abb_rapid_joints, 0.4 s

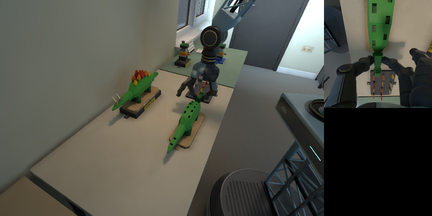R joints 20 18 -5 134 5 25 -8, 479 -190 116, 4 -1 -100, 93 -36 4, 18, tips 0 -22 175, 30 94 176, 0 19 178, -30 99 175. Torso joints 480. Base. Camera 586 510 569, 8 -79 -61, -99 -12 2
MoveAbsJ [20.4,18.3,-4.7,134.1,4.5,25.3,-7.7], vmax, fine, tool0;
g_MoveTo 17.8;
Set_thumb [0.0,-22.0,174.6];
Set_index [30.3,93.9,175.9];
Set_middle [0.0,19.1,177.5];
Set_ring [-30.3,98.8,175.0];
Set_torso [480.3];
Set_base [0.0,0.0,0.0];

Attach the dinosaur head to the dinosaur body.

MoveAbsJ [19.4,19.2,-5.2,134.5,4.3,23.8,-5.7], vmax, fine, tool0;
g_MoveTo 3.3;
Set_thumb [0.0,16.4,153.1];
Set_index [30.3,94.0,175.8];
Set_middle [0.0,-36.1,137.6];
Set_ring [-30.3,98.9,175.0];
